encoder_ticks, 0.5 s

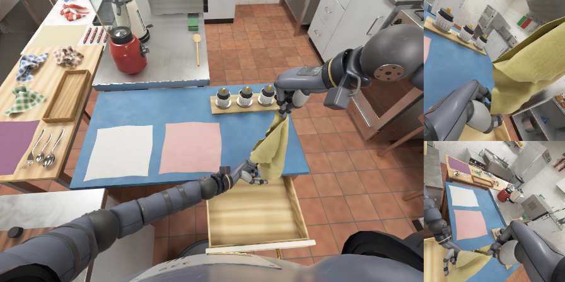R joints 103 74 -99 135 82 -55 23, 415 -199 1242, 0 0 -100, 75 66 0, 0, tips 7 46 123, 19 39 121, 6 45 62, -10 43 56, -22 41 51. L joints 24 8 -78 69 -21 4 137, 375 -217 933, -30 -92 -25, -95 26 18, 12, tips 15 -27 124, 15 -64 125, 6 -43 74, -10 -40 66, -22 -39 59. Torso joints 913. Base. Head -5 58. Camera 119 -6 1610, 53 -5 -85, -9 -100 0
3225,2896,918,3582,2980,1417,2305,0,7,46,123,19,39,121,6,45,62,-10,43,56,-22,41,51,2325,2134,1162,2830,1808,2096,3603,12,15,-27,124,15,-64,125,6,-43,74,-10,-40,66,-22,-39,59,913,0,0,2048,1991,2707

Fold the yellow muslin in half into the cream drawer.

3225,2895,918,3582,2980,1417,2305,0,16,55,120,20,36,120,6,45,63,-10,43,56,-21,41,51,2325,2135,1162,2830,1808,2096,3603,0,15,-35,124,16,-55,126,6,-43,74,-10,-40,66,-21,-39,59,913,0,0,2048,1991,2707
